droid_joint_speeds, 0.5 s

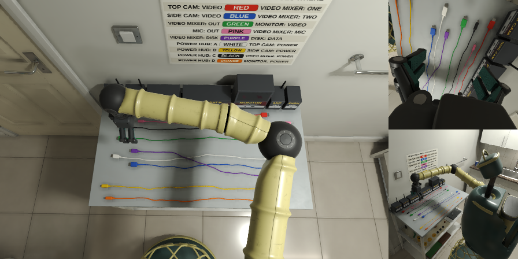R joints 100 19 88 96 -81 -90 -9, 714 102 209, 1 0 -100, 100 -7 1, 112. Torso joints 621. Base. Camera 371 -115 1119, 33 -1 -94, -4 -100 0

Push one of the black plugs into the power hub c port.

[-0.12, -0.18, -0.09, -0.27, -0.11, 0.09, -0.10, 0.60, 0.000, 0.000, 0.000, 0.000]
